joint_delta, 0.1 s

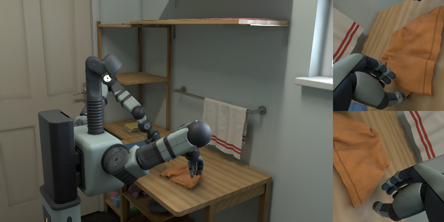R joints 136 45 52 129 47 7 -38, 454 -147 80, 0 -3 -100, 89 46 -2, 24, tips 13 22 104, 17 58 105, 4 60 105, -11 59 102. L joints 144 21 46 130 35 9 -14, 436 62 84, 0 1 -100, -90 43 1, 26, tips 13 -20 105, 18 -59 106, 4 -58 106, -10 -59 102. Torso joints 566. Base. Camera -437 -1176 726, 56 79 -25, 82 -58 1

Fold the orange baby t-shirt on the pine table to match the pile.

R476496493511480530494501t500500501i500499500m499500500r500499500 L480475503514499536528499t500500500i500500500m500500500r500501500
